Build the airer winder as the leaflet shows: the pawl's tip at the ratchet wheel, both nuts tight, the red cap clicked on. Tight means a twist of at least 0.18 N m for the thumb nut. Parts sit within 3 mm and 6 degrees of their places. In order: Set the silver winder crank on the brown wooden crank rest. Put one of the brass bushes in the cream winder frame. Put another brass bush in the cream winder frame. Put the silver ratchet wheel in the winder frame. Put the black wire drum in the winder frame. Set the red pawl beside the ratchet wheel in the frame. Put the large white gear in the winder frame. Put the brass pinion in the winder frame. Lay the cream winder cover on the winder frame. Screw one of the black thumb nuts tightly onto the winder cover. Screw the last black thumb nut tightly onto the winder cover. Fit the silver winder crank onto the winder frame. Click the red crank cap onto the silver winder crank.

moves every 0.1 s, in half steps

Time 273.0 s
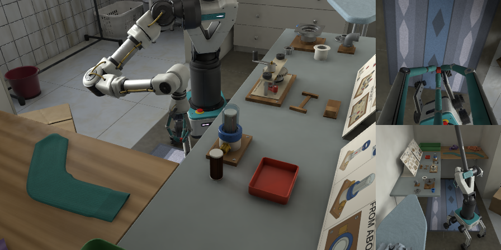C534 R480716545499600499433500575013t500487699i511506699m489506699e398658575

R502428501e500432515
R502424501t500508497i494494497m505495498e501430513
R500430500e502432516
R499436502e502432516
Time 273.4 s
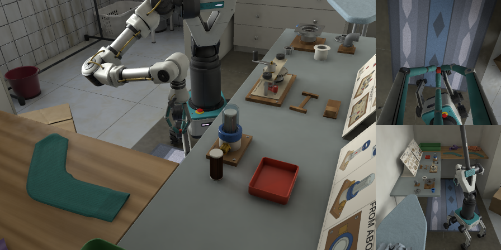C534 R480705545500600499433501575013t500487699i512506699m489506699e398647577

R501440503e501434518
R501440503e501434518
R502440501e501434518
R502440501e502434516
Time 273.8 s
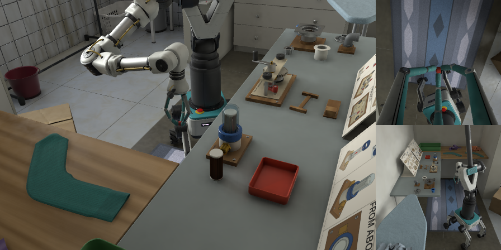C534 R480695545500600499433501575013t500487699i512506699m488506699e399637579

R502440501e502434516
R501442503e502434516
R501440503e502434516
R501442503e502436516
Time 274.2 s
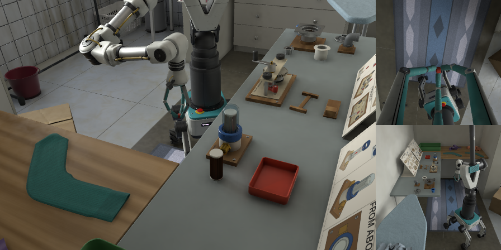C534 R480686545500600499433501575013t500487699i512506699m488506699e400626581

R502438501e501436513
R502442501e501438513
R501442503e501438513
R501444503e501440513
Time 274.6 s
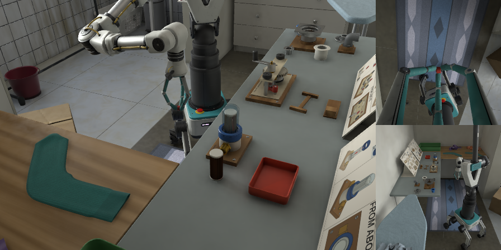C534 R480677545500600499433501575013t500487699i512506699m488506699e400616583

R501446503e501440513
R501446503e501440513
R501446503e501440513
R501446503e502440512
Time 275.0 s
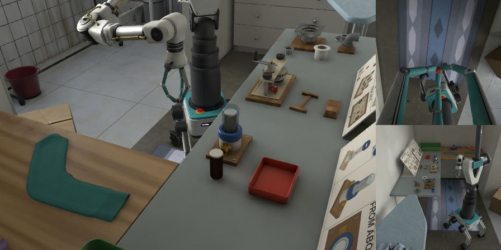C534 R480668546500600499433501575013t500487699i512506699m488506699e401606585

R502446501e502440512
R502444501e502440512
R502444501e502438512
R501442503e500438511
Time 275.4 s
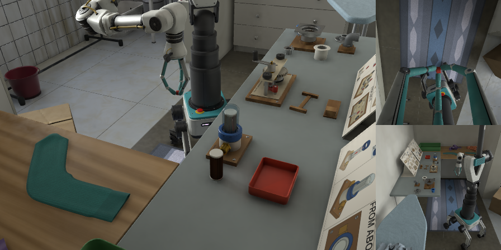C534 R480660545500600499433501575013t500487699i512506699m488506699e402597586

R501442503e500438509
R501444503e500440509
R501446503502500501500e500440509
R501444503e501438507
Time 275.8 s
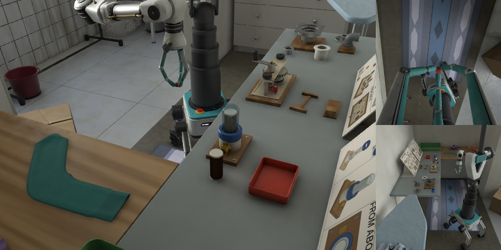C534 R480651546500600499433500575013t500487699i512506699m488506699e402587587

R501440503e499436506
R501442503e499438508
R503440503e499438508
R503442503e499438508
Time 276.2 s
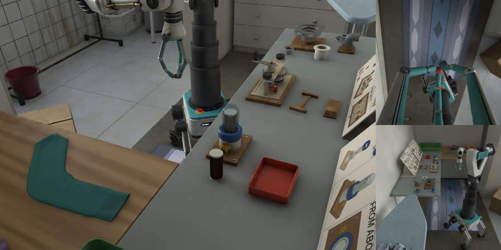C534 R480642546499600500433500575013t500487699i512506699m488506699e403577588

R502440501e498436506
R501442503e498436506
R501442503e496436505
R501446503e498440506
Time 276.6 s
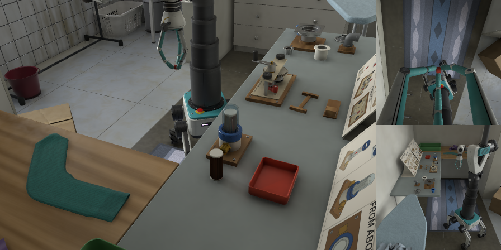C534 R480633546499600500433500575013t500487699i512506699m488506699e403567589

R501452503e498442506
R501460503e498450506
R501470503e498462504
R501478503e497474503
